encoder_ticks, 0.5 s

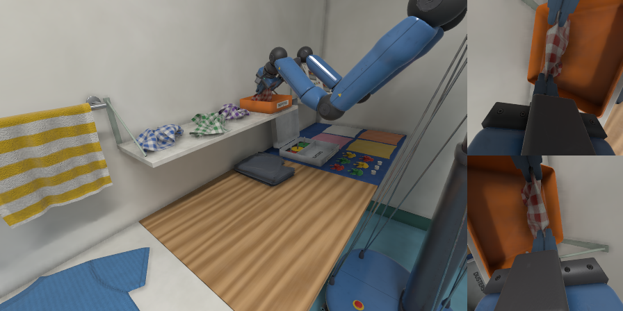R joints -11 34 97 9 -86 -83, 716 -58 1244, 66 29 -69, 72 -1 69, 5. L joints -11 34 97 9 -86 -83, 716 58 1244, 66 -29 -69, -72 0 -69, 5. Torso joints 836. Base. Camera 27 1002 1408, 63 -66 -41, -74 -67 -6
1926,2431,3155,2155,1075,1109,5,1925,2432,3154,2154,1073,1105,5,836,0,0,2048

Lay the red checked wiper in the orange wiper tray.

1929,2441,3108,2182,951,1150,0,1928,2443,3108,2182,947,1144,0,836,0,0,2048
